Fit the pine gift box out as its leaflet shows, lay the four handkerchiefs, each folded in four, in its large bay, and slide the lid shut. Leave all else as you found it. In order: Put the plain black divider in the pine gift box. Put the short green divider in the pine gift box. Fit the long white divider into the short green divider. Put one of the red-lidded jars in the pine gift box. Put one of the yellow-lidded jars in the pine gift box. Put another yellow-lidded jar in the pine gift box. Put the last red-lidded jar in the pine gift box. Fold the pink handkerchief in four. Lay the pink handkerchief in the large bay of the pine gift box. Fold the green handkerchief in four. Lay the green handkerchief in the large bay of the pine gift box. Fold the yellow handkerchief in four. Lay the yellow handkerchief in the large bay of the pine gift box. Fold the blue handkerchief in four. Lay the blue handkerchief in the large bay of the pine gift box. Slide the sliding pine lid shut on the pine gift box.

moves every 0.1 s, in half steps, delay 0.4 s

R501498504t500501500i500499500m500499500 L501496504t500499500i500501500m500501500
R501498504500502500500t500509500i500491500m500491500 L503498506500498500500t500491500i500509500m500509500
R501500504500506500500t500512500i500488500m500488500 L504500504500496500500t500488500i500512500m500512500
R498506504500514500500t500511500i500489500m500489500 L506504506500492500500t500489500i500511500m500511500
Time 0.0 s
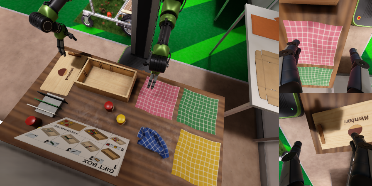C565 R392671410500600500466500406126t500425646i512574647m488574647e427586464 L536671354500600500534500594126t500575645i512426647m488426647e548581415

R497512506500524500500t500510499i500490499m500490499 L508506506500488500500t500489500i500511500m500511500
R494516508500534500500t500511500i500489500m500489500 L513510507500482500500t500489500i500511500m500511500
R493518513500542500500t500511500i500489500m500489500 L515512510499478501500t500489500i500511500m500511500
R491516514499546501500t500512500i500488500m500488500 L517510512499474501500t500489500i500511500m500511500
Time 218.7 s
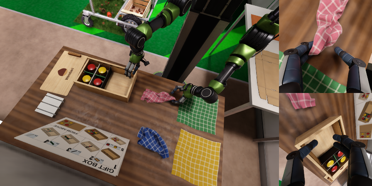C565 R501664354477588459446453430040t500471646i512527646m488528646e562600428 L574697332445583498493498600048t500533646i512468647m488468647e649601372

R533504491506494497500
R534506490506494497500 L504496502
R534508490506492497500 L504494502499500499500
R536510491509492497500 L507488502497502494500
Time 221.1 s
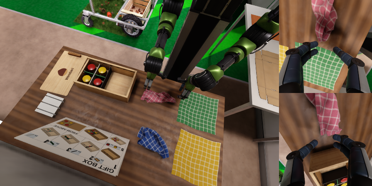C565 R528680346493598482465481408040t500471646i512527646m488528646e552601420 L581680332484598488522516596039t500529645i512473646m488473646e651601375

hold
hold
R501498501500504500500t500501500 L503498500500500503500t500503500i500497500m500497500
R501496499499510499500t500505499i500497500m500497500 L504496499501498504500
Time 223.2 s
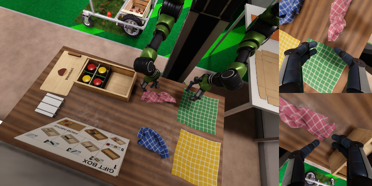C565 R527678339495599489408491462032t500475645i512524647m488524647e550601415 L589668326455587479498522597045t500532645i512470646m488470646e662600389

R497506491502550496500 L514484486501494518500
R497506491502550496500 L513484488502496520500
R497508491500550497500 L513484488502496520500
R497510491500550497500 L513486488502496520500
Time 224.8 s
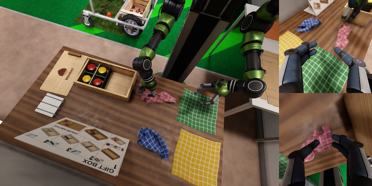C565 R525685332497600497427500568032t500475645i512524647m488524647e552601418 L597657315425561475477511597045t500532645i512470646m488470646e657600395

R497510494500540497500 L512486489501496516500
R499508496501530499500 L509490492501498513500
R499504499500522500500
L503496497
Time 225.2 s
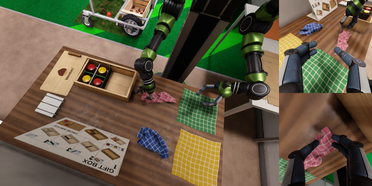C565 R524687331499600499449500586032t500475645i512524647m488524647e552601418 L599655313419553474473507596045t500532645i512470646m488470646e656600393

R500500500
hold
hold
hold
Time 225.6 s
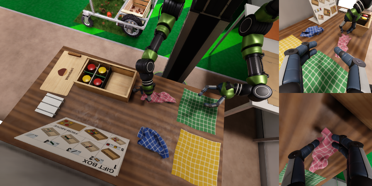C565 R523689330500600500465500594032t500475645i512524647m488524647e552601419 L600653311416547473472505596045t500532645i512470646m488470646e655600392

R500502503
R500506503
R500512506
R500520506
R498526507
R498532507
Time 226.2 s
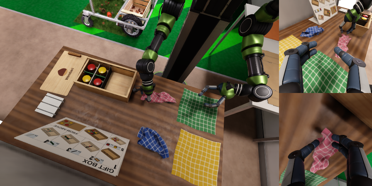C565 R523689329500600500466500594032t500475645i512524647m488524647e552601419 L600653311416547473472505596045t500532645i512470646m488470646e655600391

R498532507
R498528507
R497520506
R498514504
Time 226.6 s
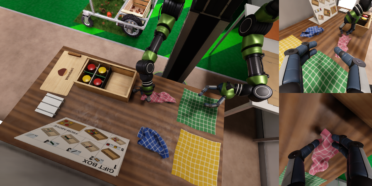C565 R523692330500600500466500594032t500475645i512524647m488524647e552601418 L600653311416547473472505596045t500532645i512470646m488470646e655600391

hold
hold
hold
hold
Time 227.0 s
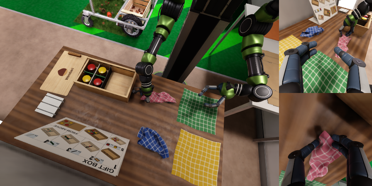C565 R523697331500600500466500594032t500475645i512524647m488524647e551601416 L600653311416547473472505596045t500532645i512470646m488470646e655600391

hold
hold
R501502501
hold
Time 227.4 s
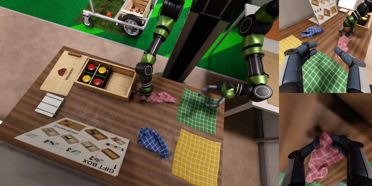C565 R523698331500600500466500594032t500475645i512524647m488524647e551601416 L600653311416547473472505596045t500532645i512470646m488470646e655600392

R501504501
hold
R499504501
hold
R500504503
hold
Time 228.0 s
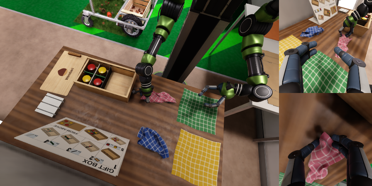C565 R523698331500600500466500594032t500475645i512524647m488524647e550601416 L600653311416547473472505596045t500532645i512470646m488470646e655600391

R503504503
hold
R501504501m500501500
hold
